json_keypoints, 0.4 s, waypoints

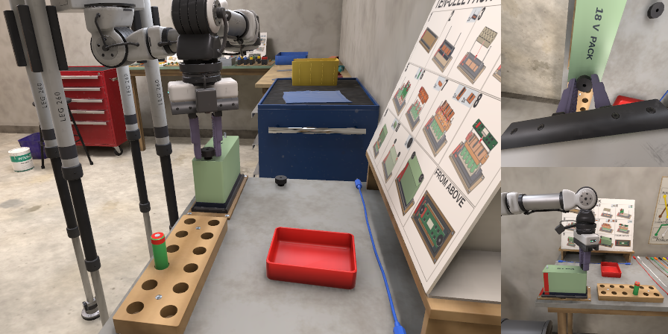R 762 -56 124, 0 0 -100, 43 91 0, 24. Camera 1273 -373 327, -72 59 -37, 64 77 -3
{"arm": {"points": [762.3, -56.1, 244.3, 753.0, -75.9, 124.3, 771.8, -35.9, 124.4]}}

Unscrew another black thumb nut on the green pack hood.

{"arm": {"points": [762.5, -55.9, 244.2, 771.9, -73.8, 124.2, 753.1, -37.5, 124.3]}}
